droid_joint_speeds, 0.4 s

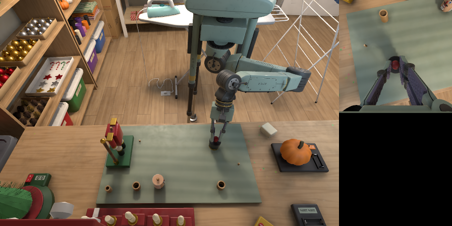R joints -74 93 66 135 92 93 -59, 638 42 946, 41 0 -91, -1 -100 0, 20. Torso joints 615. Camera 1089 -25 1651, -59 -18 -78, -23 97 -4

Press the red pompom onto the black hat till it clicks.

[0.00, -0.02, 0.05, 0.01, 0.04, -0.02, 0.00, 0.92, -0.001]
